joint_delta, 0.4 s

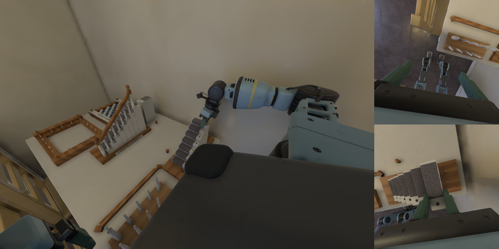R joints 116 103 -97 110 86 -73 8, 366 -578 186, 22 -1 -97, -2 -100 0, 31. L joints 114 20 -72 125 -79 104 -72, 320 47 302, 0 0 -100, 2 -100 0, 110. Torso joints 433. Base. Head -57 38. Camera 147 -73 606, 43 -66 -62, -84 -55 0

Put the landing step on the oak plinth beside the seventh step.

R500501501502501499501511 B500500500
